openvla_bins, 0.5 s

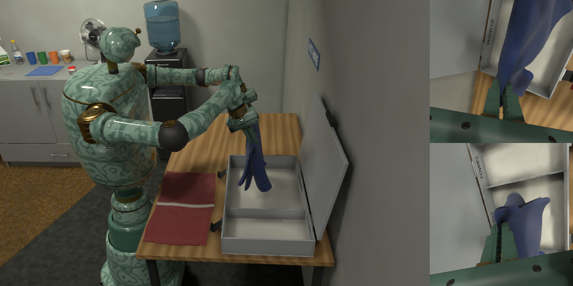R 144 -7 1276, 46 79 39, -88 36 30, 4. L 160 -107 1445, 47 79 40, -88 37 30, 7. Base. Camera 997, -5 -86 -52

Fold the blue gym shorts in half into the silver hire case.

175 139 132 127 140 108 13 174 140 132 126 139 108 10 128 128 128
